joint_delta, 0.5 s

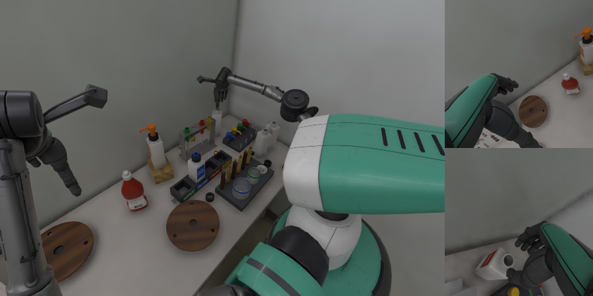R joints 116 29 -115 42 80 -70 61, 731 -374 216, -1 0 -100, 70 -71 -1, 42, tips 15 18 124, 21 75 125, 4 76 125, -13 77 122, -28 78 109. L joints 108 58 -40 91 75 -114 23, 482 352 471, 0 -1 -100, -100 0 0, 96, tips 15 12 123, 21 -106 124, 4 -106 125, -13 -107 122, -28 -104 102. Torso joints 208. Base. Camera 97 348 800, 45 -57 -69, -74 -67 7

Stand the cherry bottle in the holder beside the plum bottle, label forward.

R488503500503491516508501t500500500i500500500m500500500r500500500l500500500 B500500500
